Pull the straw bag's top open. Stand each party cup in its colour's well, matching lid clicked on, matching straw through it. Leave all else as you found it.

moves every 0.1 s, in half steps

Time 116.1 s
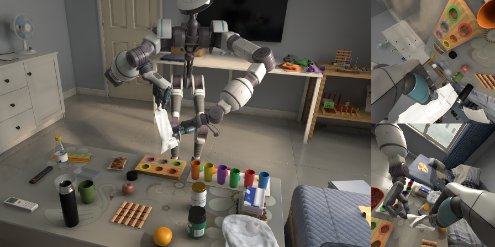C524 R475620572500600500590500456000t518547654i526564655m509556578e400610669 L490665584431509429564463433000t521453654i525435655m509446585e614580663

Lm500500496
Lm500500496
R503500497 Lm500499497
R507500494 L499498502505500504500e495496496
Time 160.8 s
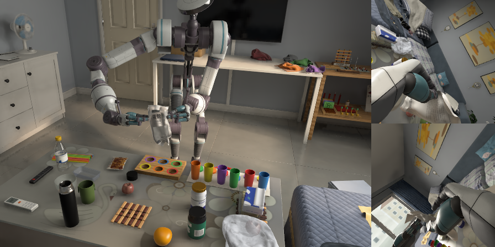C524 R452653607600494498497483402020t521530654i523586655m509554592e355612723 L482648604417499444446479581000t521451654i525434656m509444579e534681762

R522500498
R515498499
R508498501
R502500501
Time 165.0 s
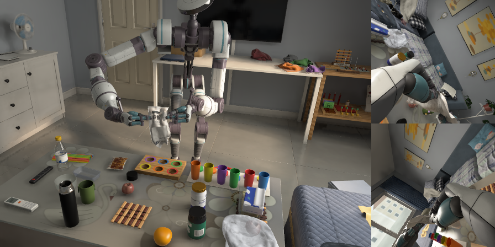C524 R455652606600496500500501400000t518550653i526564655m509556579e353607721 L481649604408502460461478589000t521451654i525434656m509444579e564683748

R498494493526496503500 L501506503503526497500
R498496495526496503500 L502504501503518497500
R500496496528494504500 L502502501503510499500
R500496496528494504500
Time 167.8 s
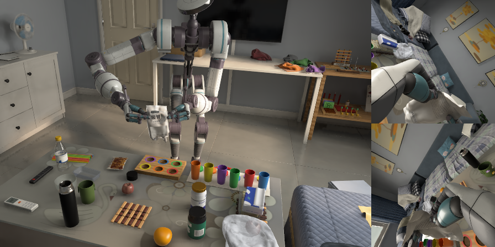C524 R453650604596510474472529409000t518549653i526563655m509556579e349608735 L482650606419509442442486580000t521451654i525434656m509444579e549684759

hold
hold
hold
hold
R502500501499502502500 L498500499500498500500e503502499
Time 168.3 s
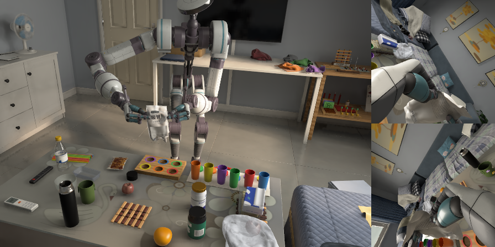C524 R453650604596510474472529409000t518549653i526563655m509556579e349608735 L482650606419509442442486580000t521451654i525434656m509444579e549684759

R504500501497504501500 L497500501498494499500e495500502
R507500503497506501500 L495500502498492499500e479498511
R506498502495508502500 L490500503498490499500e461496518
R507500503495510502500e525570535 L491500501497488497500e454494519
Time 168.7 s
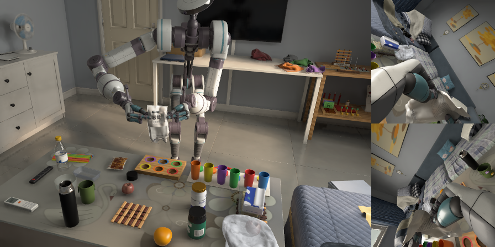C524 R454650604595511470468526409000t517549653i526563655m509556579e351615739 L481650606422509438438487577000t521451654i525434656m509444579e545683760

R506502502496510500500e529570536 L493500502497486497500e454494519
R504500501497508501500 L495500502498488499500e467494515
R504500501497506501500 L496500500498492499500
L498500499
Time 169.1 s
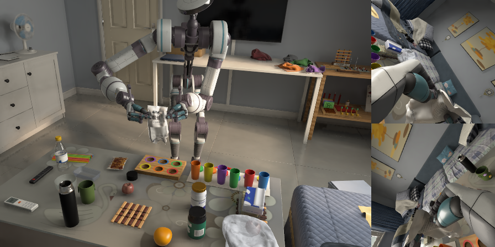C524 R455650604593512464462524410000t517549653i526563655m509556579e356626744 L480650606427509432431489572000t521451654i525434656m509444579e538682763

L498500499
hold
hold
hold
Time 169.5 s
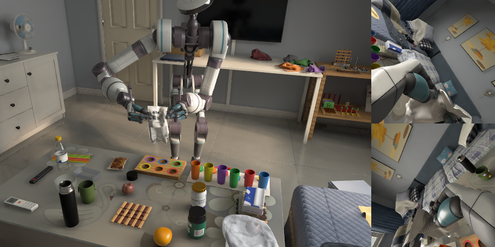C524 R455650604593511464462524410000t517549653i526563655m509556579e356627745 L480650606427509432431490572000t521451654i525434656m509444579e537682764

R498500499501498496500 L502500501500502504500e526506488
R496500499502496490500 L504502500503506510500e553510479
R495502496504492484500 L508502496504512512500e577510465
R495504496505490481500 L508502496507516515500e595506457
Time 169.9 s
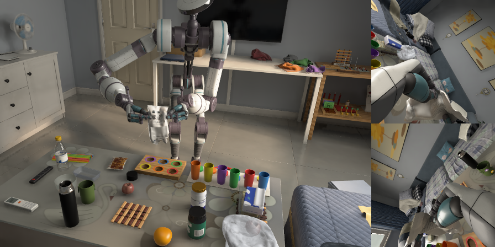C524 R454650604595504468468528409000t517549653i526563655m509556579e355623742 L481650606423505436436483575000t521451654i525434656m509444579e546684760

R491504497506490479500 L510504497506516517500e603502453
R492506499507490477500 L509504499506516517500e589500461
R494506500505494476500 L507504498506514519500e566498471
R496506499503496475500 L505502498505512521500
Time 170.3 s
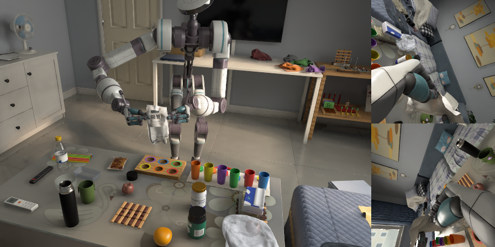C524 R453650604596489473479536409000t517549653i526563655m509556579e352615736 L482650606417496444447471580000t521451654i525434656m509444579e564684752

R502506501503498475500 L503504499503510520500
R503506499503500475500 L500504500500508522500
R502506501501500479500 L498506499502506524500
R500504500501500485500 L498506499502504524500
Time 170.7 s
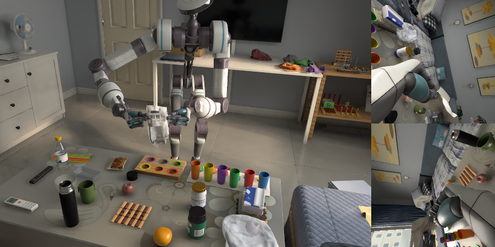C524 R453651604593474473485540409000t517549653i526563655m509556579e354619735 L482651606416483449457462582000t521451654i525434656m509444579e567684752

R502502501501500492500 L500504500499502519500
L500502500500502513500
L500500500
L500500500501500503500
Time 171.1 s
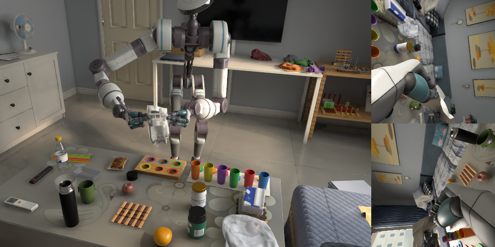C524 R454651604592471473486540410000t517549653i526563655m509556579e355620735 L482651606417476450462459583000t521451654i525434656m509444579e566684753

hold
hold
hold
hold
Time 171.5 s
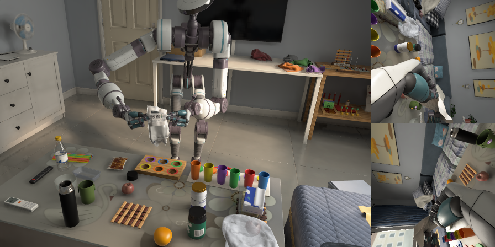C524 R454651604592471473486540410000t517549653i526563655m509556579e355620735 L482651606417476449462459583000t521451654i525434656m509444579e566684753

hold
hold
R502500501501500496500 L498500499499502504500
R504502501500500494500 L496502499499502508500
R506504500500500489500 L494504498498502512500
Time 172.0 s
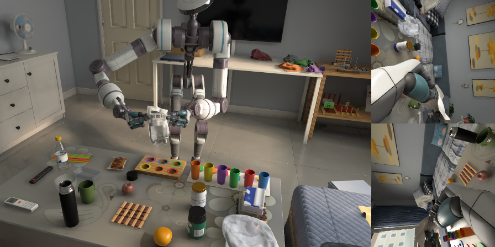C524 R454651604591470473487541410000t517549653i526563655m509556579e355621735 L482651606418473450463458583000t521451654i525434656m509444579e566684753

R506502500501500485500 L494504500497502514500
R509504499502500484500 L492504499498502516500
R509502499502500484500 L492502499498502516500
R508502501500500487500 L492502499498502512500
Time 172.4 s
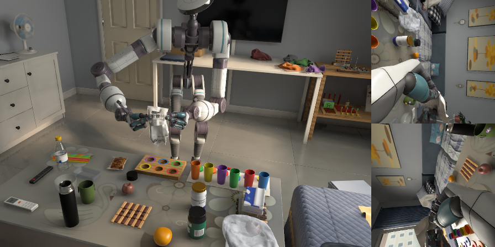C524 R455651604588460473492543410000t517549653i526563655m509556579e358625735 L480651606420463452469456584000t521451654i525434655m509444579e563684754

R506502502501500492500 L494502500498502510500
hold
R500500500501500498500
hold
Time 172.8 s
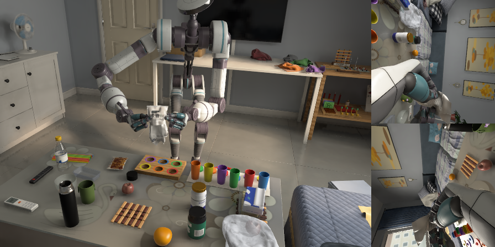C524 R456651604586456473494543410000t517549653i526563655m509556579e359626735 L479651606422459453472455585000t521451654i525434655m509444579e562684754

hold
hold
R503500499499500497500 L498500499499500502500
R504500500500500496500 L496500499498502506500
R509502499498498493500 L492502499497504507500
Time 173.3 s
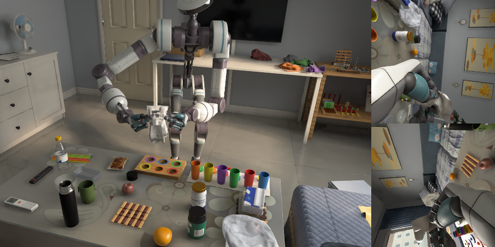C524 R457651604585454473495543410000t517549653i526563655m509556579e359627735 L479651606422457454474455586000t521451654i525434655m509444579e562684754

R511502500499498491500 L490502498497504509500
R513504500500498489500 L490504498496504511500
R510502502500498489500 L490504498496506511500
R509502499499498491500 L493502497497504507500
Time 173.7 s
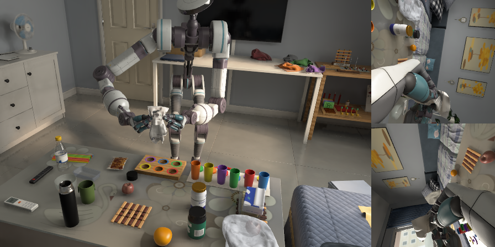C524 R459651604582448475500542409000t517549653i526563655m509556579e361630733 L477651605424450458480456588000t521451654i525434655m509444579e563684752

R507500498500498494500 L494502498498502506500
hold
hold
hold
hold
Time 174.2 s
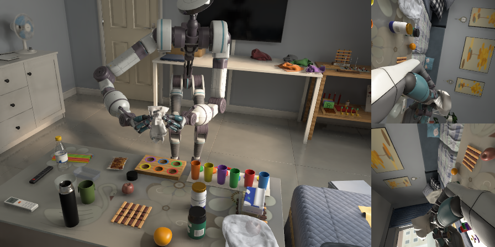C524 R459651604581446476501543410000t517549653i526563655m509556579e362631733 L476651605425448459482456588000t521451654i525434655m509444579e562684751

R502502501498498499500 L498500499498504499500
R504502500496496499500 L496500499496506500500
R507500498493492497500 L495500496493508502500
R508498496491490497500 L493502497491510501500
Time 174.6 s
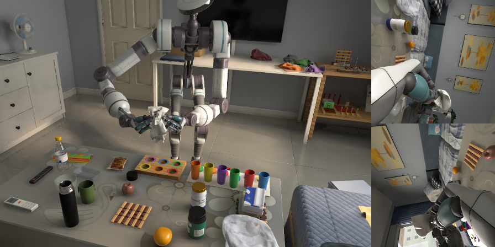C524 R460651604581445480504540408000t517549653i526563655m509556579e363631730 L475651605424447463485459590000t521451654i525434655m509444579e567683747

R508502496492488499500 L491502497489512500500
R508502496492488499500 L491502495490512498500
R507500498492490499500 L495500496492510499500
R507500498494492498500 L496502499496508500500
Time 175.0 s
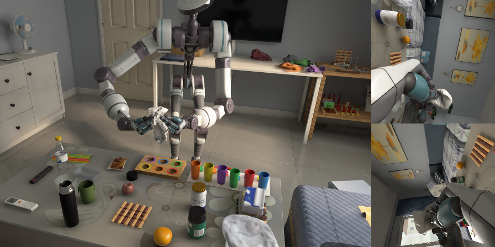C524 R462652604581443490512534407000t517550653i526563655m509556579e365631725 L474651605421444473492465593000t521451654i525434655m509444579e575680739

hold
hold
hold
hold
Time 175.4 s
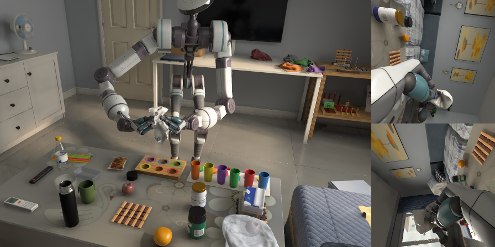C524 R462651604581442492514533407000t517550653i526563655m509556579e365631724 L473652605421444475494466594000t521451654i525434655m509444579e576680737

hold
hold
hold
hold
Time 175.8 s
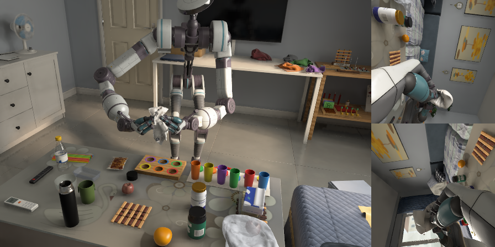C524 R462651604581442492514533407000t517550653i526563655m509556579e365631724 L473652605421444475494466594000t521451654i525434655m509444579e576680737

hold
hold
hold
hold
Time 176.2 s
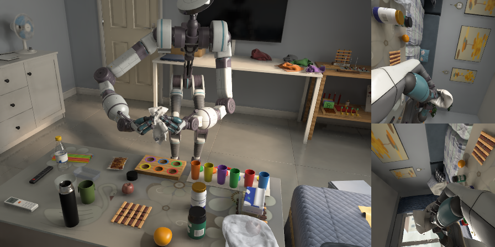C524 R462651604581442492514533407000t517550653i526563655m509556579e365631724 L473652605421444475494466594000t521451654i525434655m509444579e576680737

hold
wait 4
Rt508531486i506469484
Rt506515494i502486493m500499505
Rt505495499i499508499m500501509
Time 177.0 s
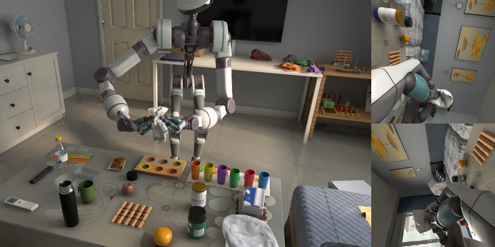C524 R462651604581442492514533407000t517550653i525563655m509555580e365631724 L473652605421444475494466594000t521451654i525434655m509444579e576680737

Rt504486501i497520502m500499512
Rt506484501i498518500m500499509
hold
Rt500496500m500500502
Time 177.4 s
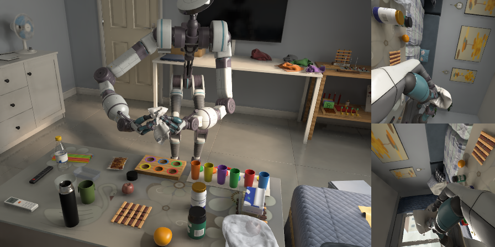C524 R462651604581442492514533407011t522536653i523581654m509554592e365631724 L473652605421444475494466594000t521451654i525434655m509444579e576680737

Ri500501500
R497502501t499502500i499502500
R493506502t500508499i500496499m500500499
R487510501t501507499
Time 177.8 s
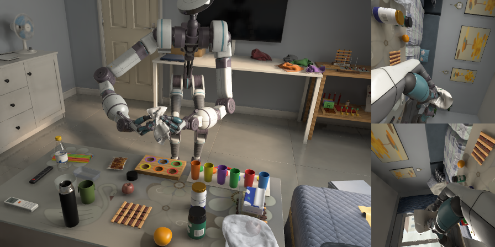C524 R461652604581442492514533407008t521539653i523581654m509554592e365631724 L473652605421444475494466594000t521451654i525434655m509444579e576680737

R478516502t501500500i500499500
R470520501t500490501i499507501m500500501
R463524501499500502500t500487501i499509501
R462520499496498505500
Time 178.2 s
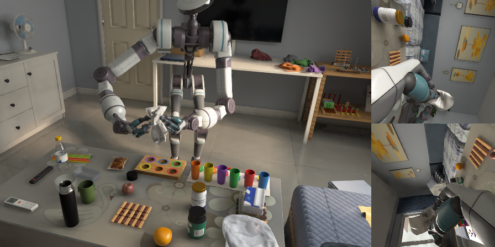C524 R455657605582443492514532406019t522531653i523587655m509554593e364630725 L473652605421444475494466594000t521451654i525434655m509444579e576680737

R464512493493494508500t500495500
R468500484489490513500
R470488476484486520500
R474480471481482523500
